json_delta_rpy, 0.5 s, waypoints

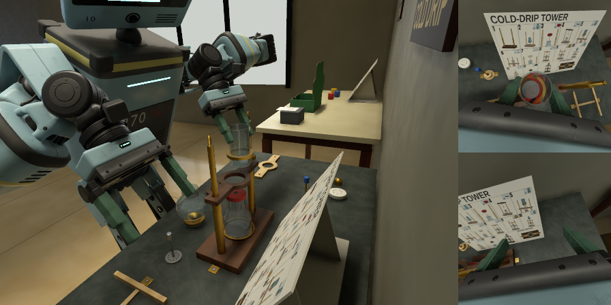R 501 -335 301, 65 1 -76, 1 -100 0, 110. L 472 -33 314, 54 -21 -81, -36 -93 0, 54. Base. Camera 760 -548 519, -49 78 -39, 86 50 -7

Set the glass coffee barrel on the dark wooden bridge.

{"right": {"position": {"x": -0.1, "y": -0.1, "z": 0.7}, "rotation": {"roll": 0.0, "pitch": -0.1, "yaw": 0.0}}, "left": {"position": {"x": -11.6, "y": -13.1, "z": -20.6}, "rotation": {"roll": -0.4, "pitch": 0.3, "yaw": 0.5}, "grip": 0.40}}
